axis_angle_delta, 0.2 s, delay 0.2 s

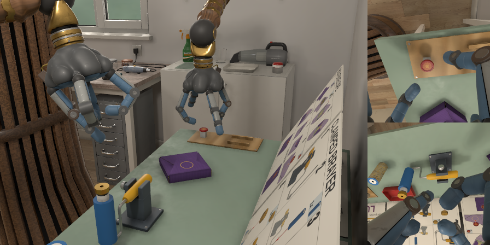R 525 -315 203, 34 -6 -94, 72 66 21, 15, tips 0 0 179, 34 0 133, 0 34 132, -34 0 132. L 517 186 63, 1 -1 -100, 71 70 0, 65, tips 0 48 179, 146 0 158, 0 -36 167, -145 0 158. Base. Camera 1005 -828 475, -46 82 -35, 88 48 -2

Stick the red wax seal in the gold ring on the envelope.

right position: 0.0 0.0 0.0; gripper: 1.5; thumb: 0.0 0.0 0.0; index: 0.0 0.0 0.0; middle: 0.0 0.0 0.0; ring: 0.0 0.0 0.0
left position: -0.3 0.4 -0.2; rotation: 0.40 0.92 0.00 0.8; gripper: 4.3; thumb: 0.0 -1.7 -1.2; index: -0.1 0.0 0.0; middle: 0.0 0.7 -0.6; ring: 0.0 0.0 0.1
base: 0.0 0.0 0.0
